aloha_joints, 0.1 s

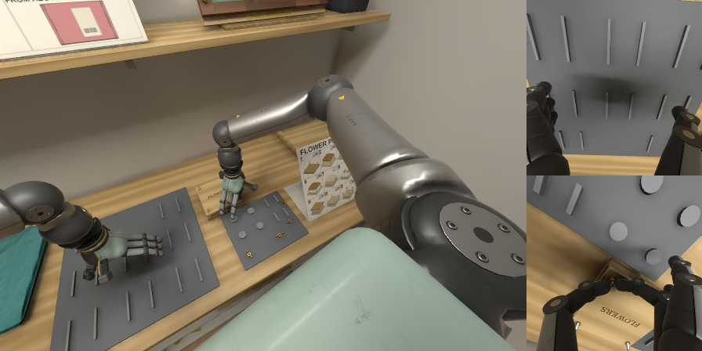R joints 92 34 -115 92 -66 1 24, 542 -204 57, 0 0 -100, -56 83 0, 5, tips 0 -14 129, 23 83 143, 0 9 131, -23 83 143. L joints 100 36 -116 108 -68 1 64, 491 184 106, 0 1 -100, 12 99 1, 126, tips 0 92 134, 23 -90 136, 0 -90 136, -23 -90 137. Torso joints 771. Base. Head -34 49. Camera 121 -44 695, 54 -37 -75, -56 -83 0
[1.741, 0.622, -2.032, 1.882, -1.193, 0.019, 1.117, 1.00, 0.000, 0.092, 0.134, 0.023, -0.090, 0.136, 0.000, -0.090, 0.136, -0.023, -0.090, 0.137, 1.601, 0.588, -2.002, 1.607, -1.155, 0.011, 0.426, 0.04, 0.000, -0.014, 0.129, 0.023, 0.083, 0.143, 0.000, 0.009, 0.131, -0.023, 0.083, 0.143, 0.771, 0.000, 0.000, 0.000, -0.593, 0.850]

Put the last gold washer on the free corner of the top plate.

[1.741, 0.622, -2.032, 1.882, -1.192, 0.019, 1.116, 1.00, 0.000, 0.092, 0.134, 0.023, -0.089, 0.137, 0.000, -0.090, 0.137, -0.023, -0.090, 0.136, 1.601, 0.588, -2.002, 1.607, -1.155, 0.011, 0.426, 0.06, 0.000, -0.015, 0.129, 0.023, 0.082, 0.143, 0.000, 0.010, 0.131, -0.023, 0.083, 0.143, 0.771, 0.000, 0.000, 0.000, -0.591, 0.850]
